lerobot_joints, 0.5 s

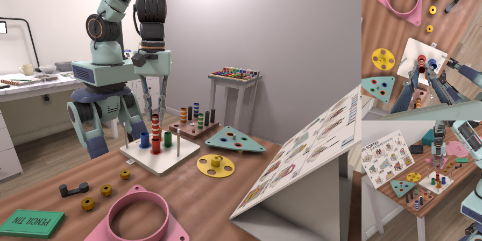R joints -20 39 -45 110 37 47 7, 477 -121 928, 0 0 -100, -79 -62 0, 21. Torso joints 389. Base. Camera 895 -495 1153, -59 70 -40, 76 65 2
{"j1.pos": -19.7, "j2.pos": 39.2, "j3.pos": -44.7, "j4.pos": 109.8, "j5.pos": 37.5, "j6.pos": 46.7, "j7.pos": 6.6, "grip.pos": 15, "t1.pos": 389.0, "forward.pos": 0.0, "left.pos": 0.0, "turn_left.pos": 0.0}

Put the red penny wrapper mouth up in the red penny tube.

{"j1.pos": -18.6, "j2.pos": 39.2, "j3.pos": -42.9, "j4.pos": 109.8, "j5.pos": 36.9, "j6.pos": 45.6, "j7.pos": 2.2, "grip.pos": 14, "t1.pos": 389.0, "forward.pos": 0.0, "left.pos": 0.0, "turn_left.pos": 0.0}
